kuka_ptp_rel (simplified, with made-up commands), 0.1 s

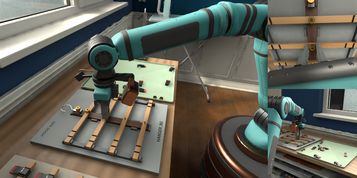R joints -20 28 76 0 76 -165, 875 298 50, 0 0 -100, 8 -100 0, 22. Base. Camera 738 764 467, 7 -83 -55, -99 -12 4

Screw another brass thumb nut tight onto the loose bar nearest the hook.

GRIP(10.3)
